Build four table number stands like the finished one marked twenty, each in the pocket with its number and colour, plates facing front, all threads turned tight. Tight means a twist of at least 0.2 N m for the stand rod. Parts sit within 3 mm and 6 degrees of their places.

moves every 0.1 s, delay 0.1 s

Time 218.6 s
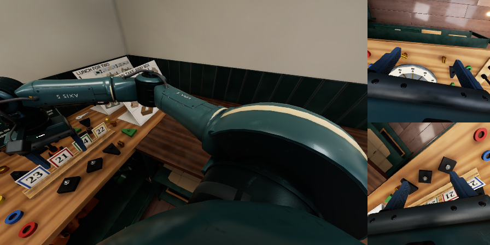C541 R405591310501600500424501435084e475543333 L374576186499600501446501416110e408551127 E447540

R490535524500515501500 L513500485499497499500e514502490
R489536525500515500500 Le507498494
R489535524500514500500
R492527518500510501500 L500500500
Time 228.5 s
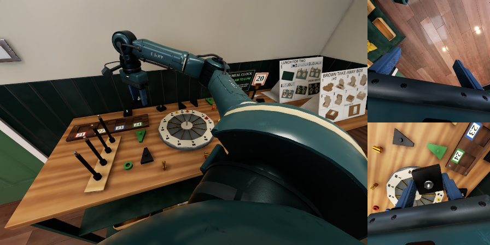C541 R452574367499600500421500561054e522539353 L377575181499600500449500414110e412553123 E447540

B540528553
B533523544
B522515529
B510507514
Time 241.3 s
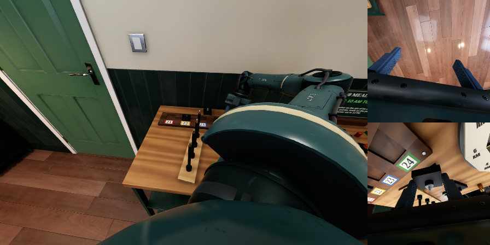C541 R560609376477590464584500445053e588540325 L378576181500600500449500414110e413554123 E447540

R483500503500463500500
R483500505501463500500
R484500507501463500500
R484500509500462500500
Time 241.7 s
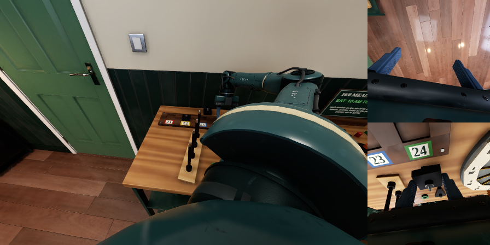C541 R552610377500590457600500499053e580542333 L378576181500600500449500414110e413554123 E447540

R484501510500462500500
R485501512500463500500
R485501513500463500500
R481504518500463500500
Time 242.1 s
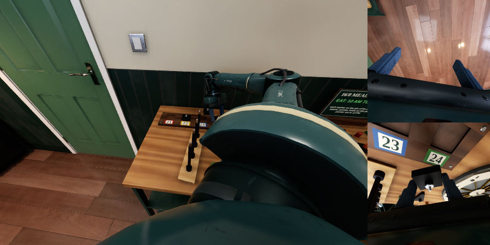C541 R546611382524590464584500554053e572545340 L378576181500600500449500414110e413554123 E447540

R476507523500463500500
R472510529500464500500e470505516
R471512531500466500500
R476511527501473501500
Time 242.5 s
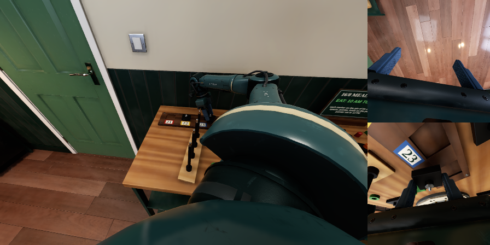C541 R536614392540590481543500590053e561548346 L378576181500600500449500414110e413554123 E447540

R485509518501482500500
R494504509500491500500
R498500502500497500500
hold
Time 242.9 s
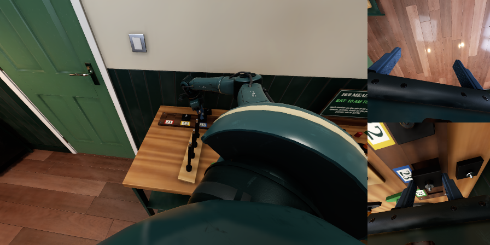C541 R528618400543590494514500599053e553549349 L378576181500600500449500414110e413554123 E447540

hold
hold
hold
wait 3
R501505500
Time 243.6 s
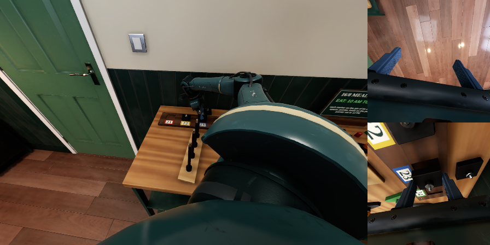C541 R528618400543590494513500599053e553549349 L378576181500600500449500414110e413554123 E447540

R501511500
R500512500
R499510500
R499506499
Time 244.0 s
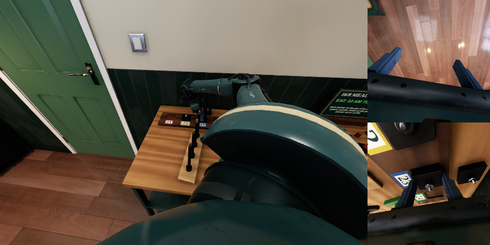C541 R529623401543590494513500599054e553550350 L378576181500600500449500414110e413554123 E447540

hold
hold
R500500500500500500517
hold
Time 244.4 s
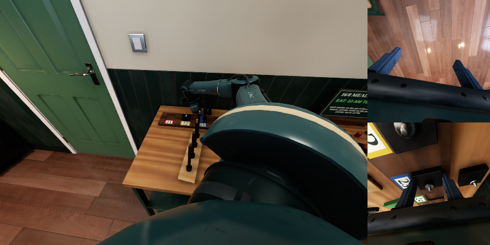C541 R529624400543590495513500599054e552551350 L378576181500600500449500414110e413554123 E447540

hold
hold
hold
R500499500
R501491501500498500500
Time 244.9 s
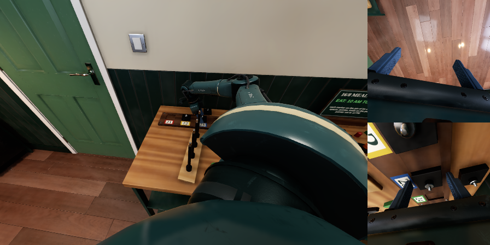C541 R529624401543590495513500599071e552551350 L378576181500600500449500414110e413554123 E447540

R502476502500496500500
R506471508500487502500
R512477518500475503500
R514487523500466504500
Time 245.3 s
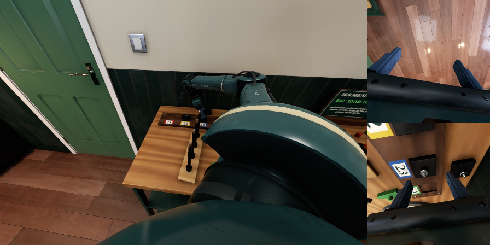C541 R531615403542591501499500600071e556549349 L378576181500600500449500414110e413554123 E447540

R512494522499462504500
R510499519498461504500
R509500517498462504500
R509500517498461504500
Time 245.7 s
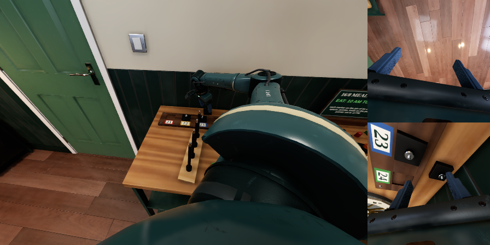C541 R536612412530593519445500584071e564546345 L378576181500600500449500414110e413554123 E447540

R509500516497461503500
R509501516497462502500
R508500515497463502500
R507500512497468501500
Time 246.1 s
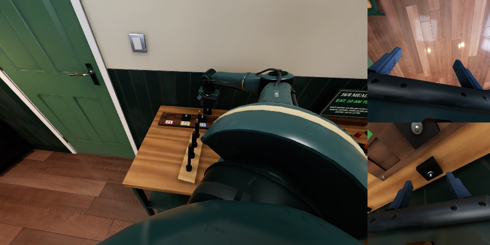C541 R540613419512596527409500540071e570545341 L378576181500600500449500414110e413554123 E447540

R505500508497476500500
R502500505498485500500
hold
hold
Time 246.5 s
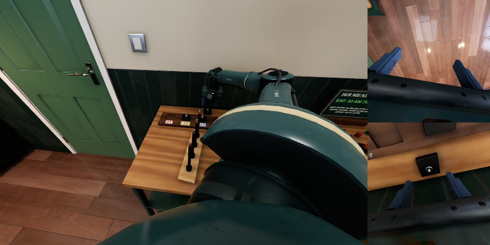C541 R542613422503597525401500510071e571545341 L378576181500600500449500414110e413554123 E447540

hold
R499510501
R498520502
R498524501
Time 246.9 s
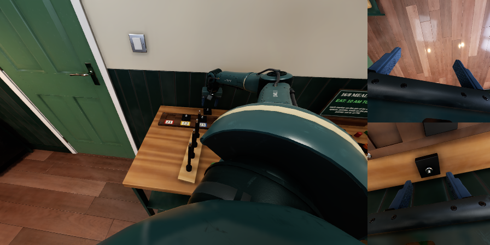C541 R541615423503597525401500510071e570545342 L378576181500600500449500414110e413554123 E447540

R499523501
R500520500
R500517500
R500510500
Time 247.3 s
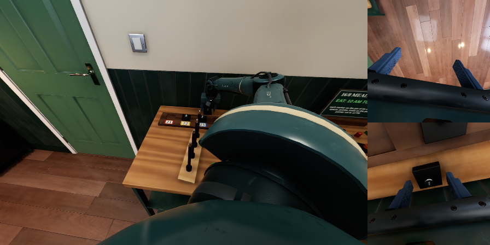C541 R541625423503597525401500510071e567547343 L378576181500600500449500414110e413554123 E447540

hold
hold
R500500500500500500470
hold
hold
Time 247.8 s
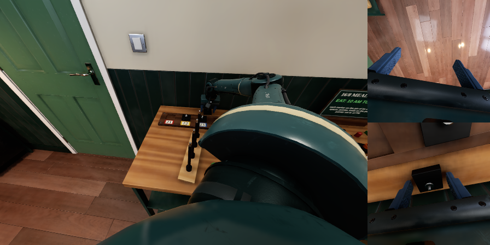C541 R541627423503597525401500511066e566548344 L378576181500600500449500414110e413554123 E447540

hold
hold
hold
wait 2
R500485500
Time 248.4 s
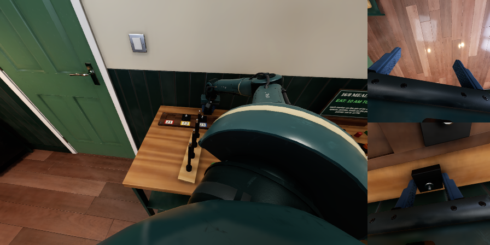C541 R541627423503597525401500511054e566548344 L378576181500600500449500414110e413554123 E447540

R498469499
R485461495
R469464491
R454476488500501500500
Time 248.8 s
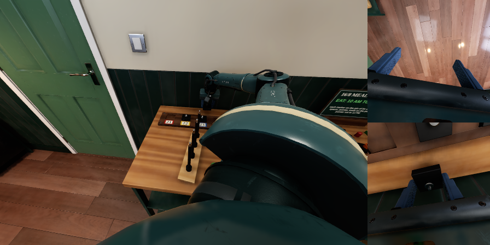C541 R536615422503597525401500511054e569546342 L378576181500600500449500414110e413554123 E447540

R445490485
R441498484e478501512
R442499484e474501513
R441499484500501501500e470501513
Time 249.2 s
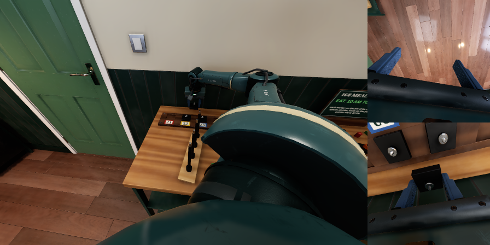C541 R513611416503597525401500512054e562547346 L378576181500600500449500414110e413554123 E447540

R443501484
R445508485
R451516487
R463517490
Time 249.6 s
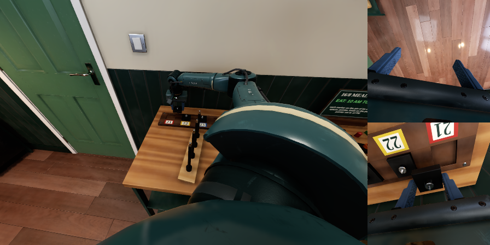C541 R488614409503597525401500513054e548548351 L378576181500600500449500414110e413554123 E447540

R475513493
R489506497501501500500
hold
R501499499500500500500
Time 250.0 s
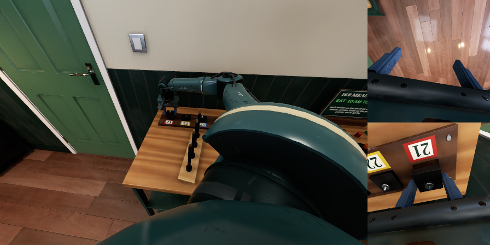C541 R479619407503597526401500513054e539551353 L378576181500600500449500414110e413554123 E447540

hold
R500499500
R500505500
R500511500
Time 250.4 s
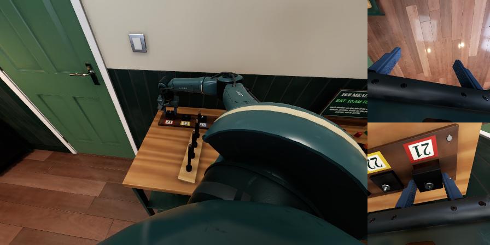C541 R479619407503597525401500513054e539551353 L378576181500600500449500414110e413554123 E447540

R500513500
R499510500
R500506500500499500500
R500501500
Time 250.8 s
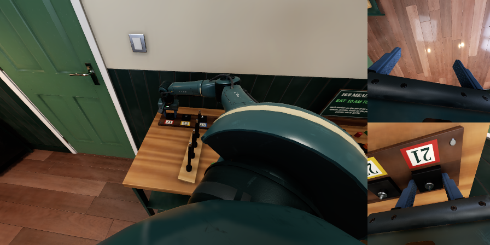C541 R479625407503597525401500513054e538552353 L378576181500600500449500414110e413554123 E447540

hold
hold
R500500500500500500516
hold
hold
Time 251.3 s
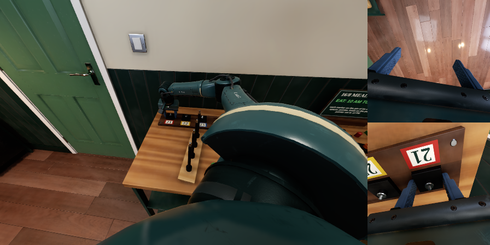C541 R479625407503597525401500512060e538553353 L378576181500600500449500414110e413554123 E447540

hold
hold
R500499500
R502491499500501500500
R506478498500502500500
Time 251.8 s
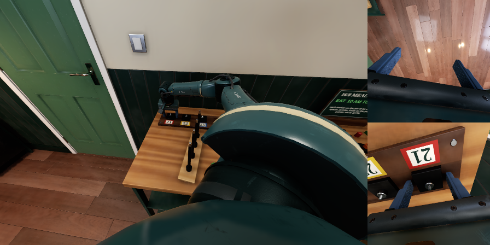C541 R479625407503597525401500512070e538553353 L378576181500600500449500414110e413554123 E447540

R518470494500505500500
R534468489499511500500
R548473485498517500500
R555480483497521501500
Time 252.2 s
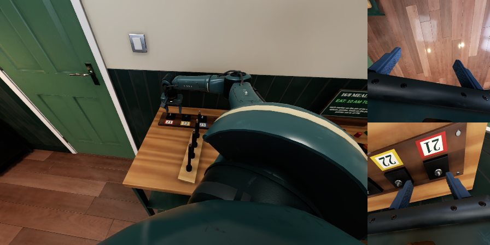C541 R487613404505597525402500521070e547548351 L378576181500600500449500414110e413554123 E447540

R557485482497523501500
R557486482497523501500
R557487482497521501500
R557489482497519501500
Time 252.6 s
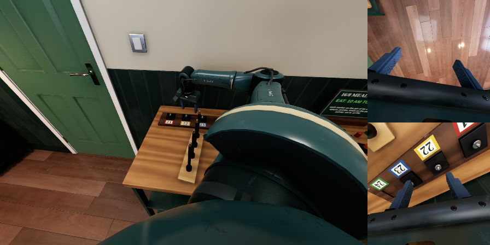C541 R511605396511598519414499552070e567545344 L378576181500600500449500414110e413554123 E447540

R557492482497519501500
R557497481498520502500e536498468 Le500501500
R559500481498521502500e534501466
R558502481498521502500
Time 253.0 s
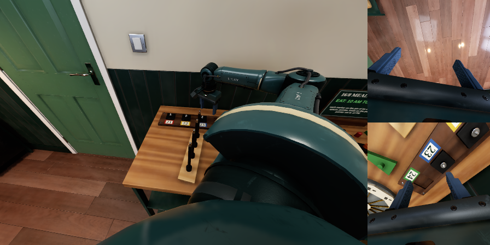C541 R536602388513598512434499575070e584542330 L378576181500600500449500414110e413554123 E447540

R557503482498521502500
R557504482498521502500
R558503482499522502500e521499463
R558503482499522502500e517502466
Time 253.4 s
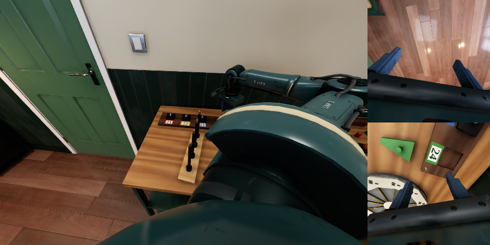C541 R561603380512599506461500592070e596541314 L378576181500600500449500414110e413554123 E447540

R557503482499522502500e514500467
R556503482499522502500e511499470
R556503482499522502500e509501472
R553503483500521503500e507502475
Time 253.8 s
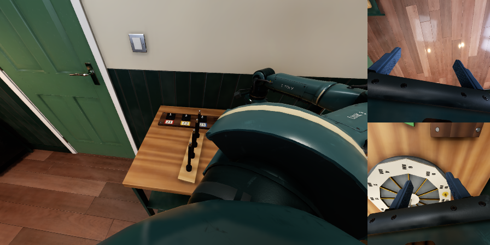C541 R587604371510600501494500600070e602541299 L378576181500600500449500414110e413554123 E447540

R546503485500518502500e505503480
R534502489500513501500
R520501494500508500500
R508500498
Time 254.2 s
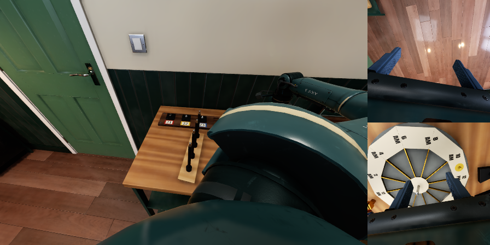C541 R606605364506600498521500598070e604543291 L378576181500600500449500414110e413554123 E447540

hold
hold
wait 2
R499500501
hold
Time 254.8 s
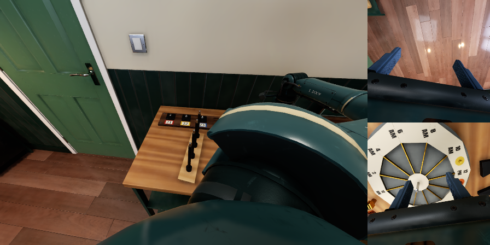C541 R608605364507600498524500597070e604543290 L378576181500600500449500414110e413554123 E447540

hold
hold
B497499495
B492497481
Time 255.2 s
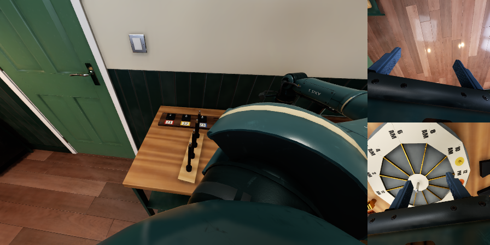C541 R608605364507600498524500597070e604542290 L378576181500600500449500414110e413554123 E447540

B485494464
B481493453
B481493454
B486495466
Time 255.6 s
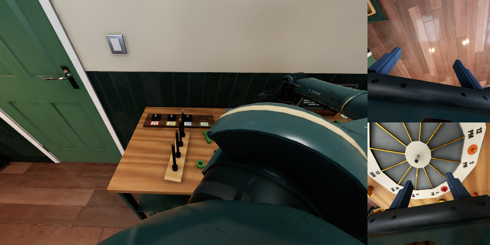C541 R608605364507600498524500597070e602542292 L378576181500600500449500414110e414554122 E447540

B494498484
B495498487
B490494474
B484491458
